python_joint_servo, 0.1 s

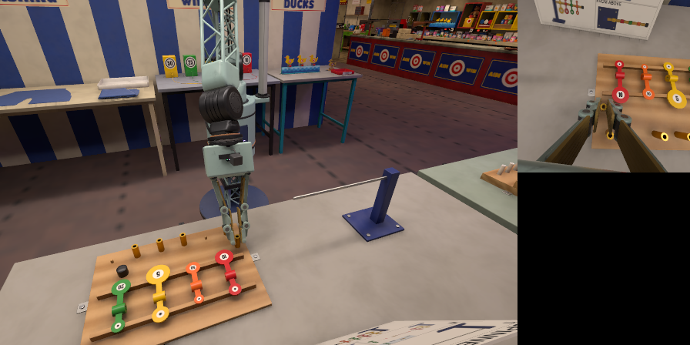R joints 17 48 99 32 9 -42, 950 -250 45, 43 -4 -90, -10 -100 0, 15. Torso joints 143. Camera 1449 -385 547, -80 31 -52, 36 93 1
arm.servo_j([0.296, 0.834, 1.724, 0.561, 0.164, -0.733])
arm.gripper.move(0.015)
torso.move(0.143)

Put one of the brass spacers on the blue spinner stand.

arm.servo_j([0.298, 0.811, 1.713, 0.493, 0.205, -0.661])
arm.gripper.move(0.000)
